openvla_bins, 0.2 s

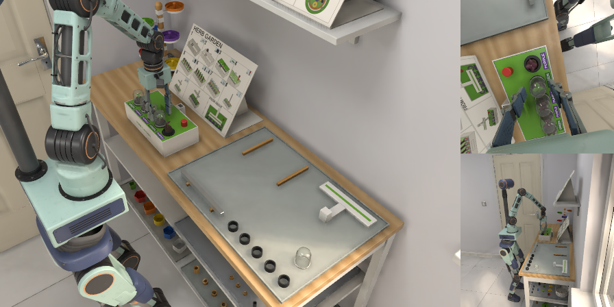R -254 -150 1551, 0 74 67, -81 39 -44, 58. Base. Camera 1058, 0 -74 -67

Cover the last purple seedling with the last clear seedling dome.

138 120 105 128 128 128 107 128 128 128
